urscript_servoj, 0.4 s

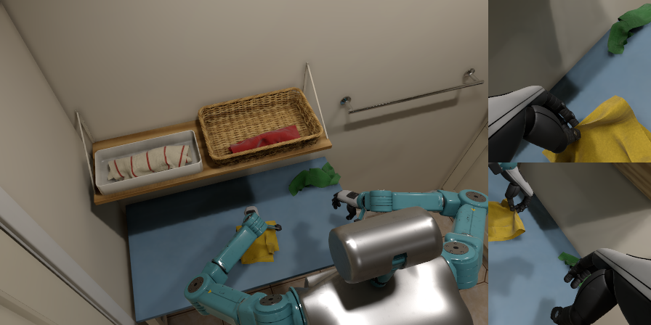R joints 61 53 -73 132 36 -74 59, 418 -154 183, 0 0 -100, 95 33 0, 44, tips 15 17 124, 21 76 125, 4 77 125. L joints 45 37 -61 101 21 -68 56, 514 166 75, 0 -1 -100, -100 7 0, 0, tips 16 -42 122, 22 -57 124, 3 -56 124. Torso joints 352. Base. Camera -164 346 1386, 60 -14 -79, -27 -96 -3
servoj([1.0667, 0.9255, -1.2772, 2.3079, 0.6329, -1.2990, 1.0336]) # right
rq_move(138) # right
set_thumb([0.015, 0.017, 0.124]) # right
set_index([0.021, 0.076, 0.125]) # right
set_middle([0.004, 0.077, 0.125]) # right
servoj([0.7813, 0.6398, -1.0717, 1.7655, 0.3744, -1.1863, 0.9717]) # left
rq_move(255) # left
set_thumb([0.016, -0.042, 0.122]) # left
set_index([0.022, -0.057, 0.124]) # left
set_middle([0.003, -0.056, 0.124]) # left
set_torso([0.352])
set_base([0.000, 0.000, 0.0000])

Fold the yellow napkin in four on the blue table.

set_index([0.021, 0.077, 0.125]) # right
servoj([0.7888, 0.7332, -1.0185, 2.0635, 0.4307, -1.4047, 1.0256]) # left
set_thumb([0.020, -0.072, 0.105]) # left
set_index([0.019, -0.035, 0.114]) # left
set_middle([0.005, -0.046, 0.119]) # left
